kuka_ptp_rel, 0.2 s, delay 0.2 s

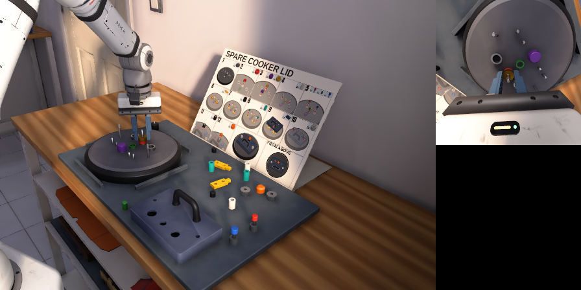R joints -7 35 98 0 47 150, 614 71 78, 0 0 -100, -60 80 0, 23. Torso joints 502. Base. Camera -113 -517 557, 79 38 -48, 45 -89 3

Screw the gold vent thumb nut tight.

PTP_REL {A1 0.01, A2 -0.07, A3 -0.07, A4 0.03, A5 0.19, A6 0.75}
GRIP(38.2)
